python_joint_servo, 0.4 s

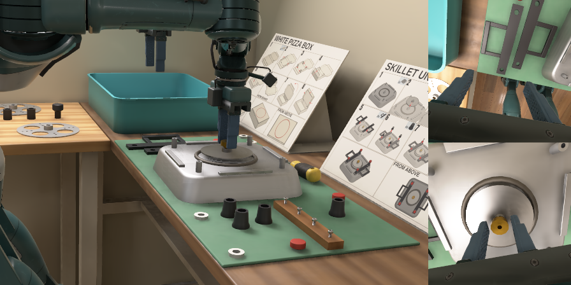R joints 91 11 -105 81 -87 75 -112, 477 -4 894, 0 0 -100, 3 -100 0, 36. L joints 100 68 -94 116 -84 93 -132, 401 297 1012, 1 -1 -100, 0 -100 1, 80. Torso joints 403. Base. Camera -54 -1245 1241, 36 90 -25, 93 -36 6
right.servo_j([1.583, 0.192, -1.833, 1.420, -1.521, 1.317, -1.954])
right.gripper.move(0.036)
left.servo_j([1.749, 1.182, -1.639, 2.024, -1.474, 1.616, -2.301])
left.gripper.move(0.080)
torso.move(0.403)
base.move(0.000, 0.000, 0.000)

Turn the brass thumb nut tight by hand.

right.servo_j([1.575, 0.196, -1.822, 1.421, -1.532, 1.323, -2.375])
right.gripper.move(0.000)
